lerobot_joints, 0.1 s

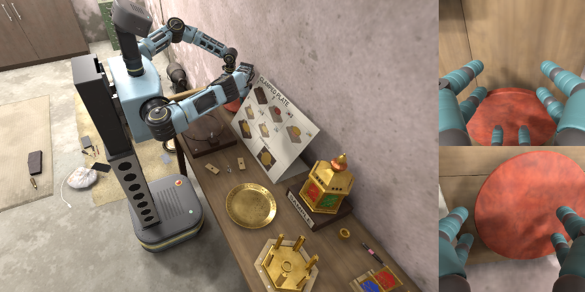R joints 97 -8 -121 48 123 -66 -42, 551 63 47, 0 13 -99, 2 99 13, 100, tips 19 -58 131, 19 58 131, -19 58 131, -19 -58 131. L joints 105 30 -126 78 -70 66 38, 554 198 39, 0 0 -100, 100 -1 0, 64, tips 19 40 131, 19 -40 131, -19 -40 131, -19 40 131. Torso joints 639. Base. Camera -13 -878 896, 28 61 -74, 91 -42 0
{"right_j1.pos": 97.4, "right_j2.pos": -7.9, "right_j3.pos": -120.8, "right_j4.pos": 48.0, "right_j5.pos": 123.1, "right_j6.pos": -66.4, "right_j7.pos": -41.5, "right_grip.pos": 90, "right_thumb_x.pos": 18.6, "right_thumb_y.pos": -57.9, "right_thumb_z.pos": 131.4, "right_index_x.pos": 18.6, "right_index_y.pos": 58.4, "right_index_z.pos": 130.9, "right_middle_x.pos": -18.6, "right_middle_y.pos": 58.4, "right_middle_z.pos": 130.9, "right_ring_x.pos": -18.6, "right_ring_y.pos": -58.4, "right_ring_z.pos": 130.8, "left_j1.pos": 104.7, "left_j2.pos": 30.4, "left_j3.pos": -125.6, "left_j4.pos": 77.6, "left_j5.pos": -70.2, "left_j6.pos": 66.2, "left_j7.pos": 38.3, "left_grip.pos": 57, "left_thumb_x.pos": 18.6, "left_thumb_y.pos": 40.2, "left_thumb_z.pos": 131.4, "left_index_x.pos": 18.6, "left_index_y.pos": -40.0, "left_index_z.pos": 131.3, "left_middle_x.pos": -18.6, "left_middle_y.pos": -40.0, "left_middle_z.pos": 131.3, "left_ring_x.pos": -18.6, "left_ring_y.pos": 39.9, "left_ring_z.pos": 131.2, "t1.pos": 638.6, "forward.pos": 0.0, "left.pos": 0.0, "turn_left.pos": 0.0}

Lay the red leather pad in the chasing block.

{"right_j1.pos": 96.0, "right_j2.pos": -9.8, "right_j3.pos": -120.8, "right_j4.pos": 45.3, "right_j5.pos": 122.9, "right_j6.pos": -66.4, "right_j7.pos": -41.8, "right_grip.pos": 90, "right_thumb_x.pos": 18.6, "right_thumb_y.pos": -58.1, "right_thumb_z.pos": 131.4, "right_index_x.pos": 18.6, "right_index_y.pos": 58.4, "right_index_z.pos": 130.8, "right_middle_x.pos": -18.6, "right_middle_y.pos": 58.4, "right_middle_z.pos": 130.8, "right_ring_x.pos": -18.6, "right_ring_y.pos": -58.5, "right_ring_z.pos": 130.8, "left_j1.pos": 103.0, "left_j2.pos": 30.0, "left_j3.pos": -123.9, "left_j4.pos": 77.6, "left_j5.pos": -71.9, "left_j6.pos": 66.4, "left_j7.pos": 39.7, "left_grip.pos": 57, "left_thumb_x.pos": 18.6, "left_thumb_y.pos": 40.4, "left_thumb_z.pos": 131.4, "left_index_x.pos": 18.6, "left_index_y.pos": -40.6, "left_index_z.pos": 131.5, "left_middle_x.pos": -18.6, "left_middle_y.pos": -40.6, "left_middle_z.pos": 131.5, "left_ring_x.pos": -18.6, "left_ring_y.pos": 39.7, "left_ring_z.pos": 131.5, "t1.pos": 638.1, "forward.pos": 0.1, "left.pos": 0.0, "turn_left.pos": 0.0}
